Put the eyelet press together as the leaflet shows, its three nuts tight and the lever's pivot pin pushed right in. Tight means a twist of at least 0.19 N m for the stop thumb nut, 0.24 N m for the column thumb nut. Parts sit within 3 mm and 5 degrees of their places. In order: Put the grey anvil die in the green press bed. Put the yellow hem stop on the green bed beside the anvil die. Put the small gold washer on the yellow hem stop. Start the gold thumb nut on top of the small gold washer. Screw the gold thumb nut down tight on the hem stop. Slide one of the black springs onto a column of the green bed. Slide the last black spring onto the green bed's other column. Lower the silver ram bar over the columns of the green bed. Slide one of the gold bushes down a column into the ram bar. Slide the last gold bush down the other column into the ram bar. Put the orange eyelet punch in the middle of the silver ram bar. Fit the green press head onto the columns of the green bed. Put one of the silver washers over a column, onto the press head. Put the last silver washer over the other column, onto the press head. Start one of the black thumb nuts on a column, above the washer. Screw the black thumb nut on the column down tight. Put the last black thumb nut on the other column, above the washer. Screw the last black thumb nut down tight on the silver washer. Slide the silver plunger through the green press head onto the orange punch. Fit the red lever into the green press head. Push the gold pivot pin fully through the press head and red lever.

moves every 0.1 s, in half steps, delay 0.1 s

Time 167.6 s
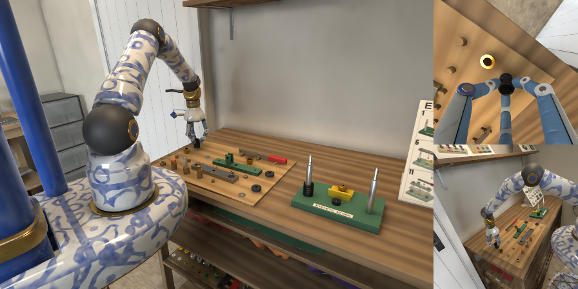C522 R471599511500600500555500584024t500481647i517511647m483510647e450493445

R559456437500486500500t500510496i487491493m512494494
R569466425500484500500t500511495i485490492m513493493
R574470422498482500500m513493493
R574472422498482500500
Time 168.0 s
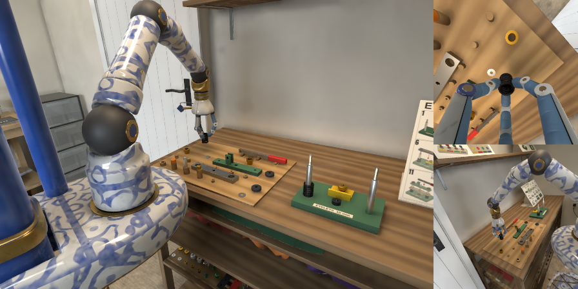C522 R486589496500600501545499589023t500481647i518510647m484510646e457480433

R572472422498484500500
R574472422498484500500
R574472422498482500500
R574472422500482500500
